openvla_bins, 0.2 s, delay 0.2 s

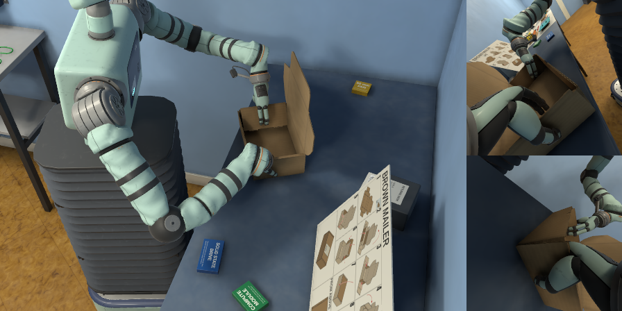R 121 47 1583, 51 56 65, -12 -70 70, 4, tips 11 30 104, 18 46 104, 3 47 104. L 90 -121 1717, 6 71 71, -21 -68 70, 35, tips 13 -13 104, 18 -60 104, 4 -62 104. Base. Camera 1173, -4 -71 -70

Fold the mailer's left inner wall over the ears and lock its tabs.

128 128 128 128 128 128 0 129 128 128 128 128 128 128 128 128 128 130 130 129 131 128 42 128 127 127 128 128 128 128 129 127 128 128 128
